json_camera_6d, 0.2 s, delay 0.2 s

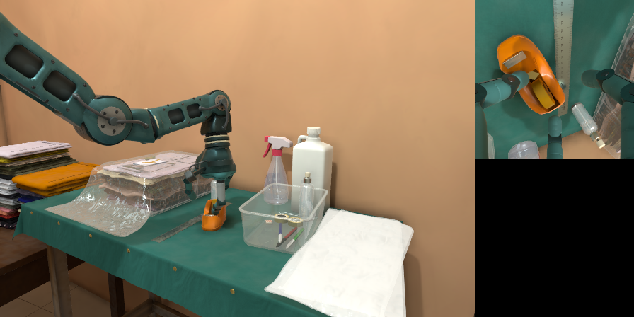R -72 104 903, -18 81 56, -37 -58 72, 69, tips 0 -42 153, 37 22 153, -37 21 153. Camera 351, 0 -98 -21
{"arm": {"position": [-0.072, 0.104, 0.903], "rotation": [-0.912, 0.080, -0.403, -0.371, -0.582, 0.724], "gripper": 0.069, "thumb": [0.000, -0.042, 0.153], "index": [0.037, 0.022, 0.153], "middle": [-0.037, 0.021, 0.153]}}

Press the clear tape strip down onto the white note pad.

{"arm": {"position": [-0.071, 0.105, 0.900], "rotation": [-0.912, 0.078, -0.403, -0.370, -0.583, 0.723], "gripper": 0.072, "thumb": [0.000, -0.046, 0.153], "index": [0.037, 0.022, 0.153], "middle": [-0.037, 0.022, 0.152]}}
